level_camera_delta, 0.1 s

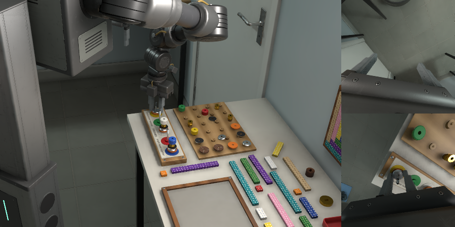R -19 963 1426, -1 100 0, 87 1 -49, 28. L -201 840 1739, 0 100 0, -88 0 48, 110. Camera 1010, 2 57 82, 100 -3 0

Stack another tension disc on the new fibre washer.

R500500500500499499511 L500500500500500500500
